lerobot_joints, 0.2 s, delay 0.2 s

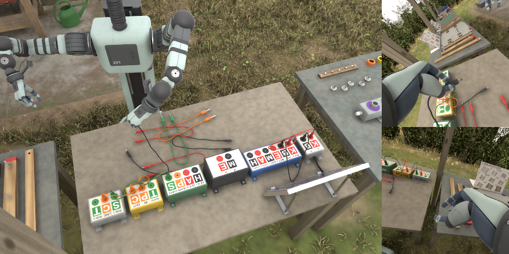R joints 135 108 87 126 83 -19 -46, 350 -368 255, 5 53 -85, 99 -10 0, 14, tips 12 21 104, 13 58 105, 6 36 62, -8 34 55. L joints 146 15 15 87 -24 -44 -28, 533 75 310, -18 -18 -97, -59 81 -4, 2, tips 14 -29 104, 13 -49 106, 6 -38 53, -9 -36 47. Torso joints 712. Base. Camera 1229 255 1238, -58 3 -81, 6 100 0
{"right_j1.pos": 135.4, "right_j2.pos": 108.5, "right_j3.pos": 87.2, "right_j4.pos": 125.7, "right_j5.pos": 83.2, "right_j6.pos": -19.0, "right_j7.pos": -46.5, "right_grip.pos": 17, "right_thumb_x.pos": 12.4, "right_thumb_y.pos": 20.7, "right_thumb_z.pos": 104.3, "right_index_x.pos": 12.6, "right_index_y.pos": 58.2, "right_index_z.pos": 105.0, "right_middle_x.pos": 5.5, "right_middle_y.pos": 36.3, "right_middle_z.pos": 62.0, "right_ring_x.pos": -8.1, "right_ring_y.pos": 34.2, "right_ring_z.pos": 55.3, "left_j1.pos": 145.8, "left_j2.pos": 15.2, "left_j3.pos": 15.4, "left_j4.pos": 86.6, "left_j5.pos": -24.5, "left_j6.pos": -43.6, "left_j7.pos": -27.6, "left_grip.pos": 2, "left_thumb_x.pos": 13.9, "left_thumb_y.pos": -29.2, "left_thumb_z.pos": 104.2, "left_index_x.pos": 13.2, "left_index_y.pos": -49.1, "left_index_z.pos": 105.7, "left_middle_x.pos": 5.7, "left_middle_y.pos": -38.0, "left_middle_z.pos": 52.8, "left_ring_x.pos": -8.7, "left_ring_y.pos": -36.4, "left_ring_z.pos": 47.1, "t1.pos": 711.9, "forward.pos": 0.0, "left.pos": 0.0, "turn_left.pos": 0.0}

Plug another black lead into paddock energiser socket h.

{"right_j1.pos": 135.4, "right_j2.pos": 108.5, "right_j3.pos": 87.1, "right_j4.pos": 125.7, "right_j5.pos": 83.1, "right_j6.pos": -18.9, "right_j7.pos": -46.5, "right_grip.pos": 18, "right_thumb_x.pos": 12.3, "right_thumb_y.pos": 20.6, "right_thumb_z.pos": 104.3, "right_index_x.pos": 12.6, "right_index_y.pos": 57.7, "right_index_z.pos": 105.0, "right_middle_x.pos": 5.5, "right_middle_y.pos": 36.4, "right_middle_z.pos": 62.3, "right_ring_x.pos": -8.1, "right_ring_y.pos": 34.2, "right_ring_z.pos": 55.4, "left_j1.pos": 148.2, "left_j2.pos": 12.9, "left_j3.pos": 6.0, "left_j4.pos": 94.6, "left_j5.pos": -23.4, "left_j6.pos": -31.4, "left_j7.pos": -48.4, "left_grip.pos": 0, "left_thumb_x.pos": 15.2, "left_thumb_y.pos": -41.1, "left_thumb_z.pos": 100.2, "left_index_x.pos": 15.1, "left_index_y.pos": -37.0, "left_index_z.pos": 101.6, "left_middle_x.pos": 5.6, "left_middle_y.pos": -38.1, "left_middle_z.pos": 52.8, "left_ring_x.pos": -8.7, "left_ring_y.pos": -36.1, "left_ring_z.pos": 47.3, "t1.pos": 712.4, "forward.pos": -0.2, "left.pos": 0.1, "turn_left.pos": 0.0}
